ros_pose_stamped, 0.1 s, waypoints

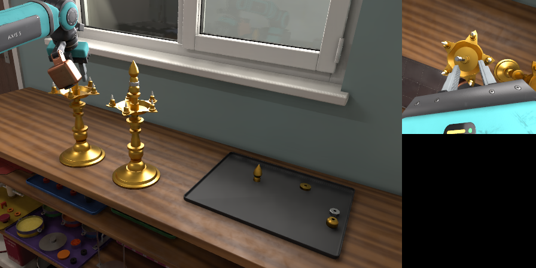R 523 -49 309, 40 7 -91, 17 -98 0, 44. Base. Camera -473 -572 622, 90 9 -42, 13 -99 6
pose: {position: {x: 0.5229, y: -0.0495, z: 0.3087}, orientation: {x: -0.974, y: -0.086, z: -0.208, w: 0.017}}
gripper: {position: 0.0436}
base: {forward: 0.0000, left: 0.0000, turn_left: 0.000}

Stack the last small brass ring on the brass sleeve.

pose: {position: {x: 0.5201, y: -0.1810, z: 0.3587}, orientation: {x: -0.975, y: -0.085, z: -0.205, w: 0.016}}
base: {forward: 0.0002, left: 0.0004, turn_left: 0.000}
